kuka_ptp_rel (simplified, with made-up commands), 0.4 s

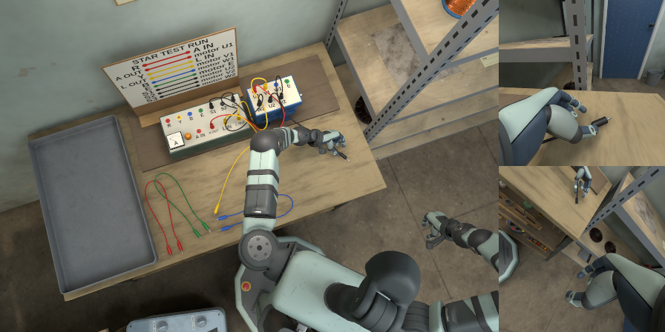R joints 143 36 6 129 18 1 -54, 382 -256 971, -29 -17 -94, 80 49 -34, 17, tips 12 19 104, 13 60 105, 6 36 62, -8 34 55. L joints 86 23 20 70 -37 -7 -17, 555 96 852, -18 -68 -71, -97 26 0, 17, tips 13 -19 105, 13 -60 105, 5 -37 63, -9 -34 55. Torso joints 814. Base. Camera 39 218 2268, 21 11 -97, 44 -90 0

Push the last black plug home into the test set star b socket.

R: PTP_REL {A1 -0.01, A2 -0.04, A3 0.04, A4 0.01, A5 0.01, A6 0.02, A7 0.06}
R: GRIP(16.5)
L: PTP_REL {A1 -3.13, A2 -1.84, A3 0.93, A4 -1.95, A5 0.05, A6 1.58, A7 -0.26}
L: GRIP(4.3)
L: SET_thumb({thumb_x 1.1, thumb_y -9.0, thumb_z -1.4})
L: SET_index({index_x 1.1, index_y 8.7, index_z -1.4})
L: SET_middle({middle_x 0.1, middle_y 0.1, middle_z -1.2})
L: SET_ring({ring_x -0.2, ring_y -0.1, ring_z -0.9})
